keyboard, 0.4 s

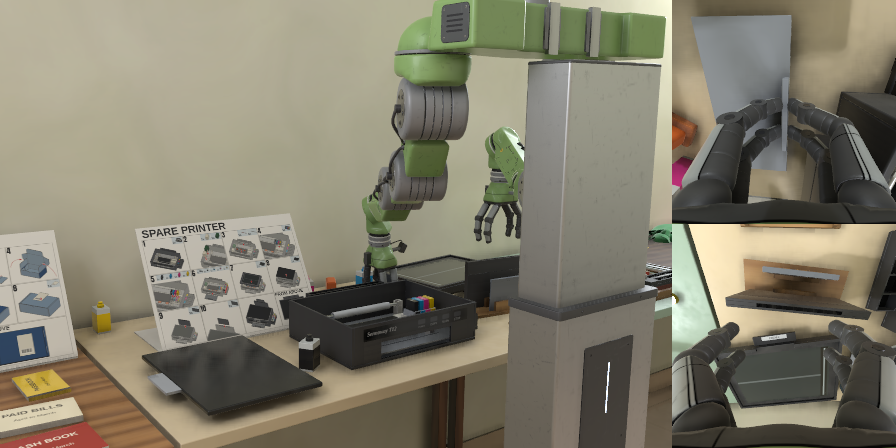R 451 373 1965, 0 100 0, -83 0 -56, 99, tips 19 -58 146, 18 58 146, -18 57 147, -18 -57 146. L 122 530 1901, 4 99 12, 56 8 -82, 0, tips 18 9 145, 18 -7 145, -18 -7 145, -18 10 145. Base. Camera 567, 0 17 99, 100 0 0

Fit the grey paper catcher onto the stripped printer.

R> x1 L> r15 x1
